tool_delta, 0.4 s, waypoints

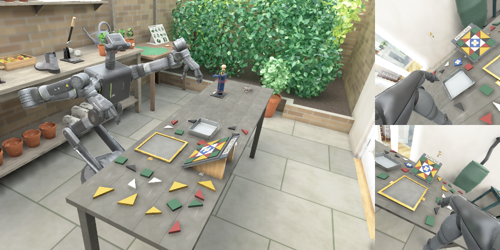R -351 606 1114, 11 98 14, 88 -3 -46, 96, tips 15 -12 123, 23 106 124, 6 106 125, -10 40 66, -21 39 59. L 59 510 1512, 0 100 0, -87 0 49, 96, tips 15 12 123, 23 -106 124, 6 -106 125, -10 -40 66, -22 -39 60. Base. Camera 823, 4 48 87, 100 -7 0

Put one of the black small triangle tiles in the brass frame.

R522527551506507464500t500500500i499500500m499500500r500500500l500500500 L499500500500500500500t500500500i499500500m500500500r500500500l500500500 B500500500
